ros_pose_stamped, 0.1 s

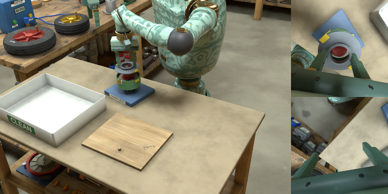R 452 -143 241, 0 0 -100, 0 100 0, 110. L 415 188 147, 0 1 -100, 90 -43 0, 56. Base. Camera 825 1411 826, -31 -78 -55, -92 39 -4
right_pose: {position: {x: 0.4519, y: -0.1430, z: 0.2406}, orientation: {x: 0.000, y: -1.000, z: 0.000, w: 0.001}}
right_gripper: {position: 0.1100}
left_pose: {position: {x: 0.4153, y: 0.1884, z: 0.1467}, orientation: {x: -0.846, y: -0.533, z: -0.001, w: 0.003}}
left_gripper: {position: 0.0560}
base: {forward: 0.0000, left: 0.0000, turn_left: 0.000}

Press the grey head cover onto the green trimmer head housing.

right_pose: {position: {x: 0.4518, y: -0.1431, z: 0.2405}, orientation: {x: 0.000, y: -1.000, z: 0.000, w: 0.000}}
left_pose: {position: {x: 0.4148, y: 0.1887, z: 0.1432}, orientation: {x: -0.846, y: -0.533, z: -0.003, w: 0.000}}
left_gripper: {position: 0.0460}
base: {forward: 0.0001, left: 0.0000, turn_left: 0.000}
